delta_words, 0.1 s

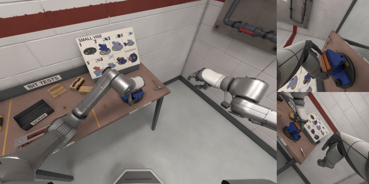R 293 437 435, -13 83 54, -68 -47 56, 23, tips 14 23 134, 17 79 135, 7 47 80, -11 43 71. L -22 538 487, -26 83 49, -85 5 -53, 49, tips 11 -7 134, 17 -95 135, 7 -48 68, -11 -46 60. Base. Camera 660, 0 76 65, 100 0 0

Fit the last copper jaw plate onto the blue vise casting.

R right 0 tipaway 0 close 1t500500500i500499500m500500500r500500500 L up 4 open 6t499504500i500495501m500501504r500501503 B500500500
